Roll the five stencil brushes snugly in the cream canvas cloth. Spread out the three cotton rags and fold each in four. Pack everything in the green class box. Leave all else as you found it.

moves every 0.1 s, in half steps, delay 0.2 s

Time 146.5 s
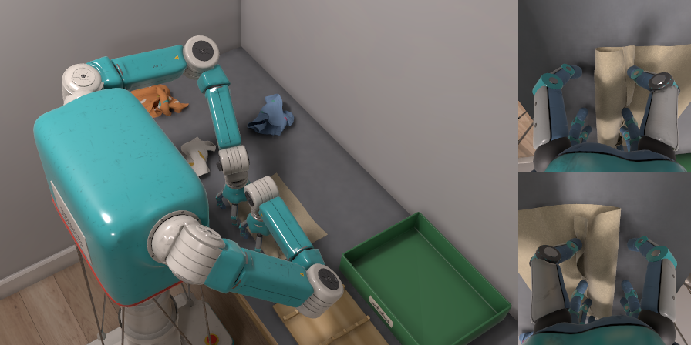C549 R514867502505600504403504524083t500451623i549500623m500548623r451500623e540817435 L496866530506600504523495597084t500549623i549500623m500452623r451500623e468776585

hold
Rt500501500i499500500m500499500r501500500 Lt500498501i499500500m500501500r501500500
Rt500510500i491500500m500491500r509500500 L498502499t500490501i491500500m500509500r509500500
R502498501t500512500i488500500m500488500r512500500 Lt500487500i488500500m500512500r512500500
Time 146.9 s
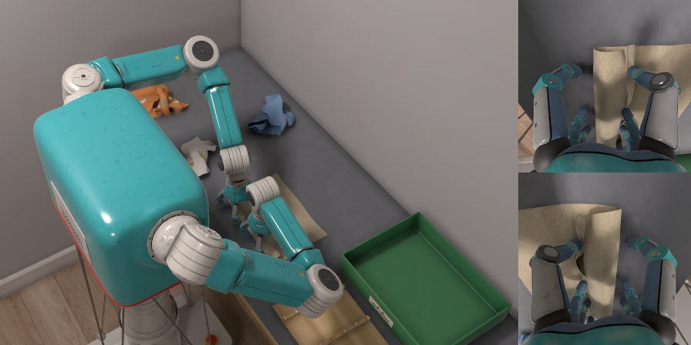C549 R514867502504600503403503524083t500451623i549500623m500548623r451500623e540817435 L496866530506600504523495597084t500550623i549500623m500452623r451500623e467776585

R501498503501500498500t500511500i488500500m500489500r512500500 L498502499t500492500i488500500m500512500r512500500
R501496503t500503499i495500499m500495499r505500499 L502500501i494500499m500506499r506500499
R502496501t500507499i490500498m500490498r510500498 L503496503500500500500t500493499i489500498m500511498r511500498
R504498501t500511497i485500496m500485496r515500496 Lt500489497i485500496m500515496r515500496
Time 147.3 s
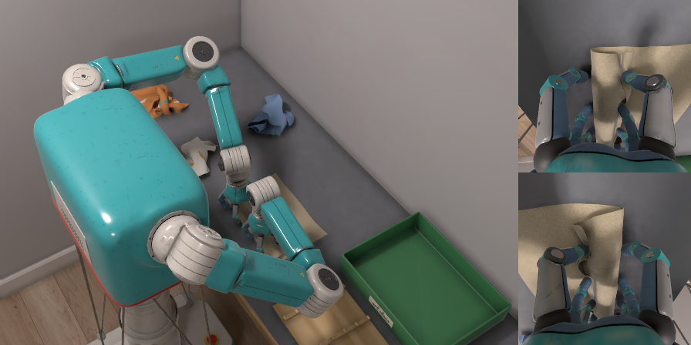C549 R514867503505600504403504524061t500463623i537500623m500537623r462500623e540817435 L496866530506600503523495597063t500540623i537500623m500463624r462500623e467776585

R504498501t500510498r513500497 L504496501t500489498i486500497r514500497
Rt500508499i490500498 Lt500494499i492500498m500508498r509500498
R504500501t500503500i495500500m500494499r504500500 L503500503i494500499m500506499
R504500501i497500500m500496500r502500501 L503500503t500499501i496500500m500504500r506500500
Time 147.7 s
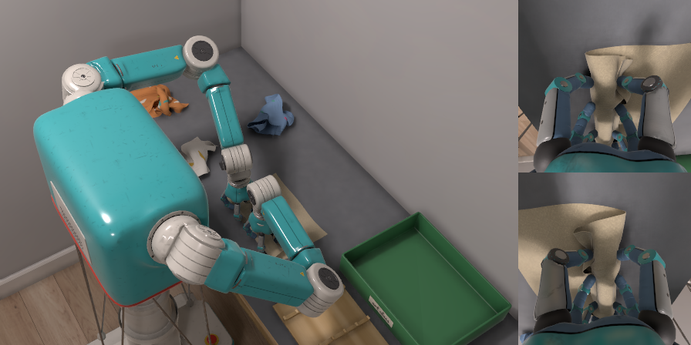C549 R515867503505600504403504524046t500471621i529500621m500530622r472500621e540817435 L497866531506600503523495597045t500531621i529500621m500472622r469500622e467776586

Rt500497501i502500501m500502501r496500502 Lt500500501i498500500m500503500r505500500
R502502501t500498501m500501501 L501500503501500498500i498500500m500502500r504500500
Rr497500501 Li499500500r503500500
Lm500501500
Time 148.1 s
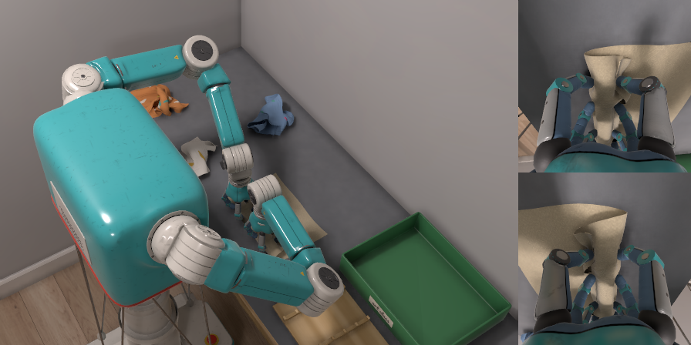C549 R515867504505600504403504524047t500470622i530500622m500531623r470500622e540816435 L497866531506600503523495597045t500530622i528500622m500472622r470500622e467776586

Lt500501500r502500500
Li500500501m500501500
Lr501500500
Lm500501500
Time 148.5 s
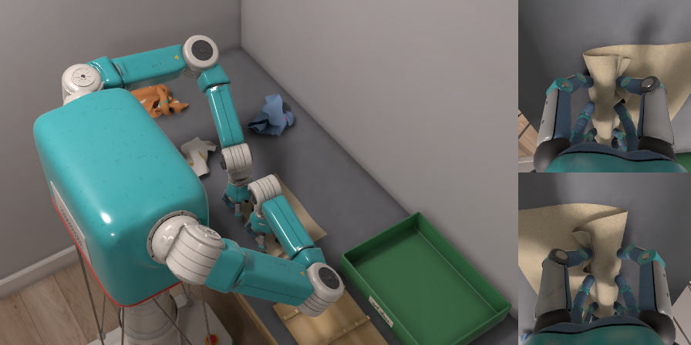C549 R516867504505600504403504524049t500469623i531500623m500531623r469500623e540816435 L498866531507600503523495597046t500531622i529500622m500471623r470500623e467776586

R501500498501500498500
hold
hold
hold
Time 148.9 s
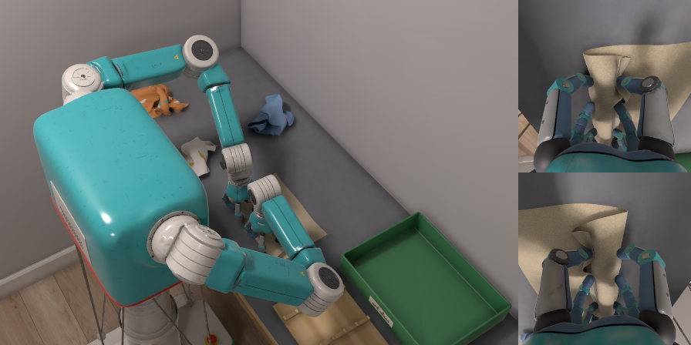C549 R516867504506600504403505524049t500469623i532500623m500531623r469500623e540816435 L498866531507600503523495597047t500531622i529500623m500471623r470500623e467776586

hold
R502498501495500507500 L499500502497500508500
R504496501491500514500 L501498503493500514500t500501501
R503496503490500518500 L503498503490500518500
R503494503490500518500 L503496503488500517500
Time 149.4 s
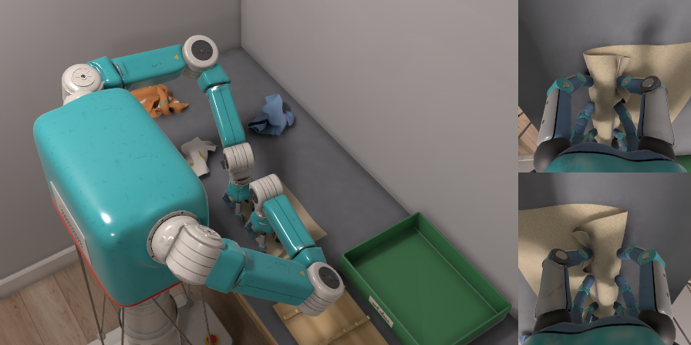C549 R516867504502600502403502524049t500469623i532500623m500531623r469500623e540816436 L498865531503600502523498597047t500531622i529500623m500471623r470500623e467776586

R503492503488498517500 L501496503488500517500t500499500
R503494503488498515500 L501496503490500518500
R503496503490500516500 L503496503490500518500
R502496501490500518500 L504496501490502518500
